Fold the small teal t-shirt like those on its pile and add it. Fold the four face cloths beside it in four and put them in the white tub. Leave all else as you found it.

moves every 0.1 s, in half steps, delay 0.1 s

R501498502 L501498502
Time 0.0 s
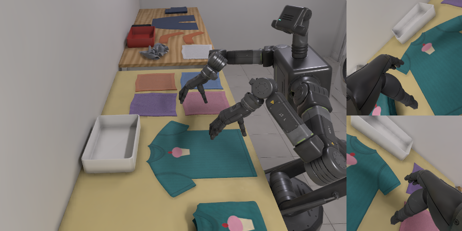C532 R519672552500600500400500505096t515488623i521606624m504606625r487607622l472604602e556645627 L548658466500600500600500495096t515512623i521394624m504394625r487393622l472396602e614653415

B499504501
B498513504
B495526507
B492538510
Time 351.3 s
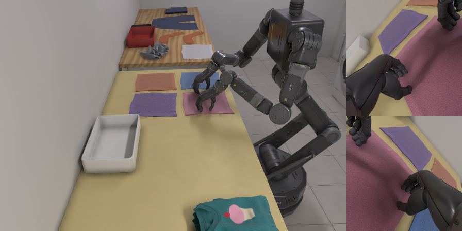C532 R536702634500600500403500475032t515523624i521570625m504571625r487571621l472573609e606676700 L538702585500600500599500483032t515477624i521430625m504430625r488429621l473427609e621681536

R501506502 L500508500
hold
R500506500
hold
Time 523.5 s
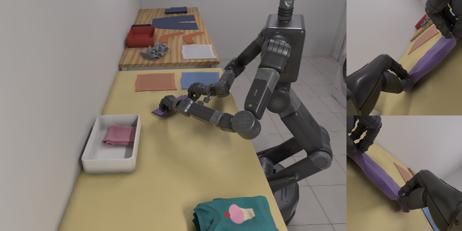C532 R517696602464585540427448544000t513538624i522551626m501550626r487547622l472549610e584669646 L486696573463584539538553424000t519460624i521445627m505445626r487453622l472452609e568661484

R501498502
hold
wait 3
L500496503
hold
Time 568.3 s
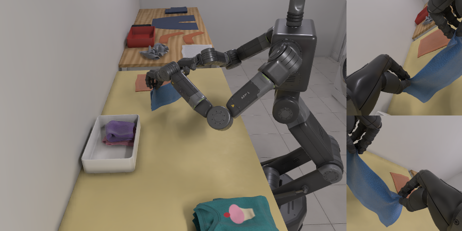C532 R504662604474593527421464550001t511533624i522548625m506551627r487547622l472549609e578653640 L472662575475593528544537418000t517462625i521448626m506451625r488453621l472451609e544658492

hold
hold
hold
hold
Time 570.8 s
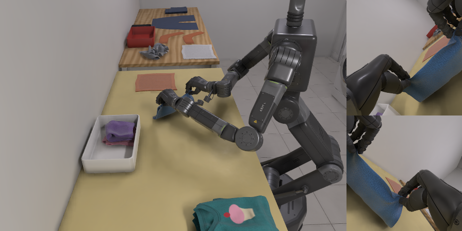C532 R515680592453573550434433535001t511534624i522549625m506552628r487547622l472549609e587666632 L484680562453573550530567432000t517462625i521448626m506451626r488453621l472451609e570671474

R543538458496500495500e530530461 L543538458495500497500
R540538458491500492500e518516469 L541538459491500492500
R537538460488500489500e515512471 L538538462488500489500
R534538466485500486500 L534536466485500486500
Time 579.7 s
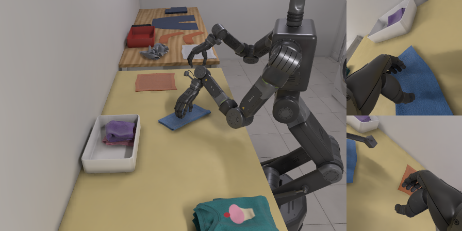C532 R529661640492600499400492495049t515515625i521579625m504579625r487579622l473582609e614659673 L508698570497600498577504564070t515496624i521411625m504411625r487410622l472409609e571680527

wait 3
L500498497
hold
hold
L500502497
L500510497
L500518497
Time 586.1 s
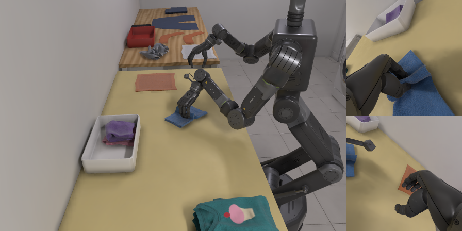C532 R529661640492600499400492495049t515515625i521579625m504579625r487579622l473582609e614659673 L508702570497600498577503564005t515471624i521450625m505451625r487452622l473451609e573680526

L500494497498500501500
L500488497497500503500
L502474499495500504500
L503462497494500505500
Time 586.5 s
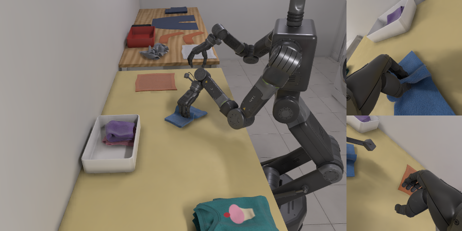C532 R529661640492600499400492495049t515515625i521579625m504579625r487579622l473582609e613659673 L508701570496600497577505564005t515470625i522450626m505451626r487452622l473451609e573680526

L503454497494500508500t505459481e499496517
L502454499494502508500e510498523
L502454499494504508500e514500525
L500454497494504508500e510498521
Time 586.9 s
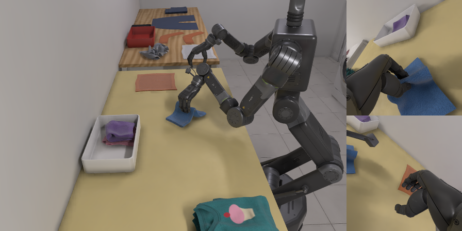C532 R529661640492600499400492495049t515515625i521579625m504579625r487579622l473582609e613659673 L508692569491599492577512563004t515470624i522450626m505451626r487452622l473451609e572680529

L500464497495504507500e507498515
L500476497497502505500e504498507
L500488497497502503500e501500504
hold
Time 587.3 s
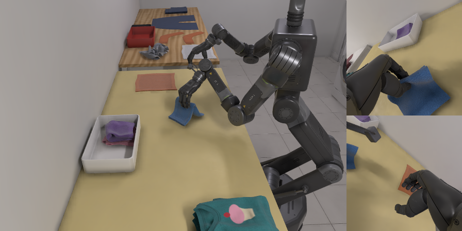C532 R529661640492600499400492495049t515515625i521579625m504579625r487579622l473582609e614659673 L508686569487599490577517561004t515470624i522449626m505451626r487452622l473451610e574679532

hold
hold
L500478497500502503500e501498504
L499458496497506505500e501496510
L498440494497510508500e498494513
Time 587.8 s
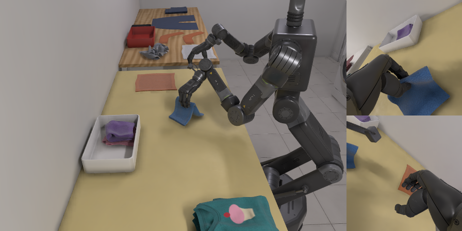C532 R529661640492600499400492495049t515515625i521579625m504579625r487579622l473582609e614659673 L508685569487598489578517560004t515470624i522449626m505451626r487452622l473451609e574679533

L495434488495512510500e492496506
L494436481495514510500
L491444474495518510500
L488454458497520508500m500513493e474500454
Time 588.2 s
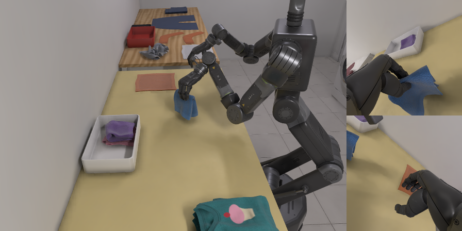C532 R529662640492600499400492495049t515515625i521579625m504579625r487579622l473582609e614659673 L507672567479597487581524553004t516469624i522449626m505451626r487452622l473451609e572678534

L483462441497522508500e476504439
L480468425497522505500e483506428
L479476418497522505500e492508423
L479482418498520507500e499506422
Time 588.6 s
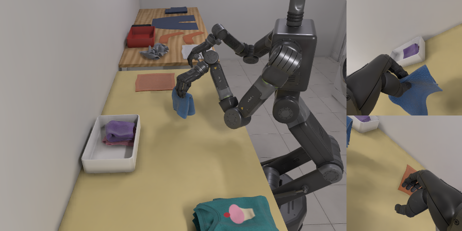C532 R529661640492600499400492495049t515515625i521579625m504579625r487579622l473582609e613659673 L504665559473596488586529542004t516469624i522449626m505450626r487452622l473451609e568679523

L478488419500518506500e505506422
L476492423500514503500e507502428
L478494424500514503500e508500430
L476496426501512502500e511498433
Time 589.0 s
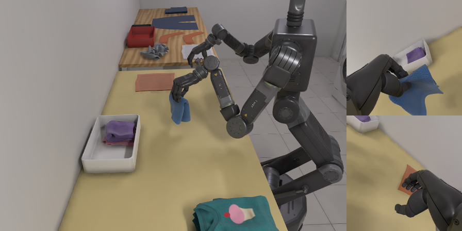C532 R529661640492600499400492495049t515515625i521579625m504579625r487579622l473582609e614659673 L499662543469595491590533529004t516469624i522449626m505451626r487452622l473451609e569680508

L475496424501512502500
L473496426501512502500
L475496424501514502500
L475498424501514502500
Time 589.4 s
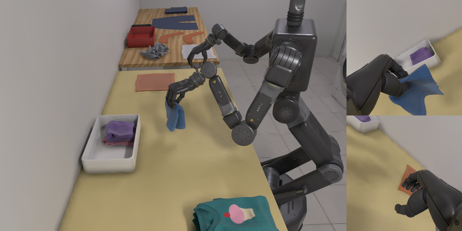C532 R529661640492600499400492495049t515515625i521579625m504579625r487579622l473582609e614659673 L493661526467594494592533521004t517469624i522448626m505451626r487452622l473451609e571679495

L473498426500512503500
L474498427500510503500
L474498427498508501500
L474498427498508501500
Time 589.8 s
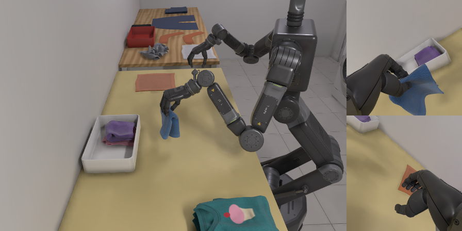C532 R529661640492600499400492495049t515515625i521579625m504579625r487579622l473582609e614659673 L488661513466594498593534513004t517469624i522448626m505451626r487452622l473451609e575677483

L473500428498508501500
L477500433497506500500
L480500443497504500500
L484500456498504501500
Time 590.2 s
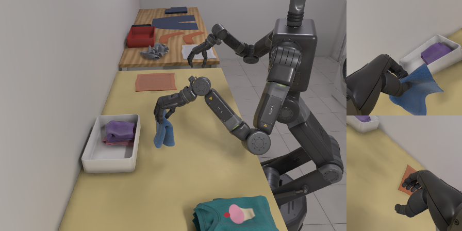C532 R529661640492600499400492495049t515515625i521579625m504579625r487579622l473582609e614659673 L483661499465594499594535508004t517469624i522448626m505451626r487452622l473451609e577674474

L488500468
L496498483
hold
hold
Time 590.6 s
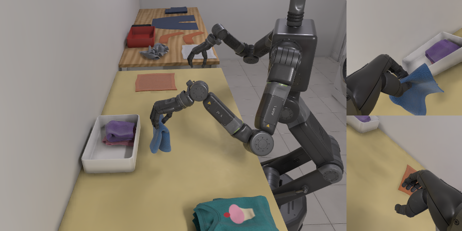C532 R529661640492600499400492495049t515515625i521579625m504579625r487579622l473582609e614659673 L480662490465594499594535506004t517469624i522448626m505451626r487452622l473451609e578672470

hold
hold
hold
L501498504
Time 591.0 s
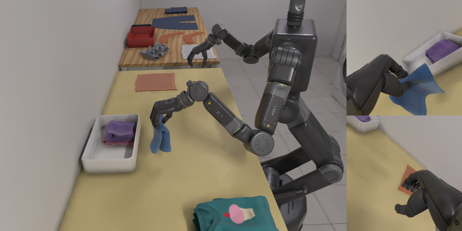C532 R529661640492600499400492495049t515515625i521579625m504579625r487579622l473582609e614659673 L480662490465594499594535506004t517469624i522448626m505451626r487452622l473451609e578672470

L501498504499502498500
hold
L501496502500500500500
hold
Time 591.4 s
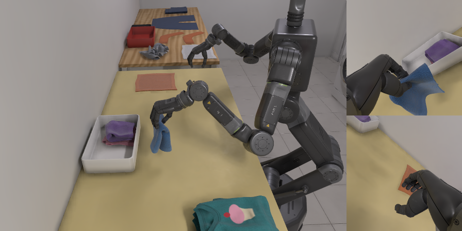C532 R529661640492600499400492495049t515515625i521579625m504579625r487579622l473582609e614659673 L480662490466594498594534505004t517469624i522448626m505451626r487452622l473451609e578672470

hold
hold
hold
hold
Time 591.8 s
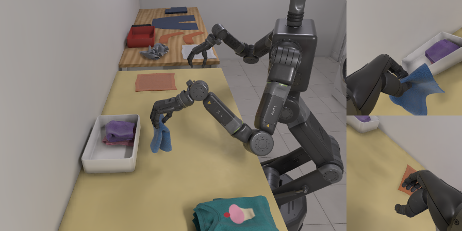C532 R529661640492600499400492495049t515515625i521579625m504579625r487579622l473582609e614659673 L480661490466594499594535505004t517469624i522448626m505451626r487452622l473451609e578672470

hold
hold
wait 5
L489506502499500498500
L474512501500500497500
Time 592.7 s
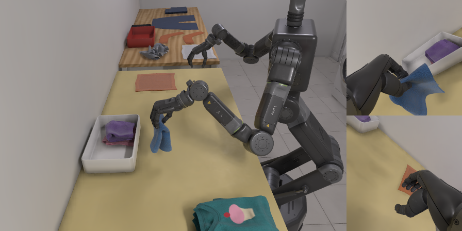C532 R529661640492600499400492495049t515515625i521579625m504579625r487579622l473582609e614659673 L480661490466594499594534505004t517469624i522448626m505451626r487452622l473451609e578672470

L459518501499500496500
L450522500499500496500
L446526501500500494500
L445526500500500494500
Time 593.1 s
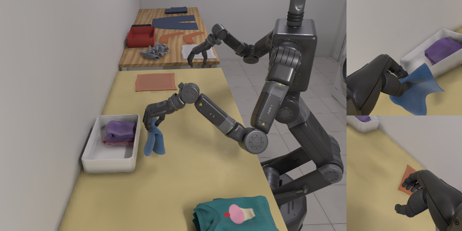C532 R529661640492600499400492495049t515515625i521579625m504579625r487579622l473582609e614659673 L471666490469595498595531505004t517469625i522448626m505451626r487452622l473451609e573671472

L443526498501500492500
L441526498499500493500
L441522498499500493500
L441520498500500494500
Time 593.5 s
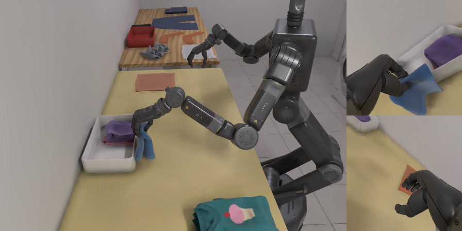C532 R529661640492600499400492495049t515515625i521579625m504579625r487579622l473582609e614659673 L460672490474597498596526505004t517469625i522449626m505451626r487452622l473451609e564668475

L441518498500500494500
L441518498500500494500
L446514499
L452510499500500497500
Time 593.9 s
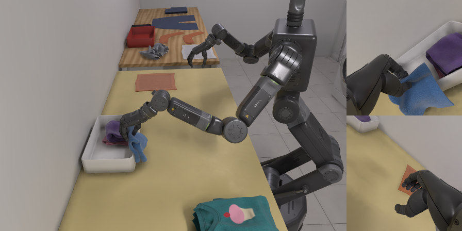C532 R529661640492600499400492495049t515515625i521579625m504579625r487579622l473582609e614659673 L447676489479598499598521505004t517469625i522448626m505451626r487452622l473451609e555663479

L463506500500500497500
L472502498
hold
L497496500500500500500
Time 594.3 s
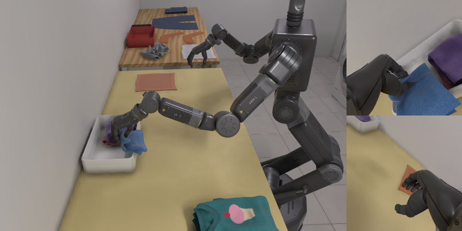C532 R529661640492600499400492495049t515515625i521579625m504579625r487579622l473582609e614659673 L440678489481598499598519505004t517469625i522449626m505451626r487452622l473451609e548658483

hold
hold
hold
hold
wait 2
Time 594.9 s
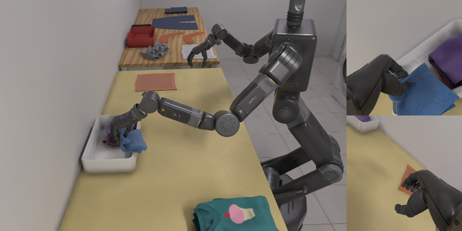C532 R529661640492600499400492495049t515515625i521579625m504579625r487579622l473582609e614659673 L440678489481598499598519505004t517469625i522449626m505451626r487452622l473451609e547658483

L502496499
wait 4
L492500499
L479506500
L466512500
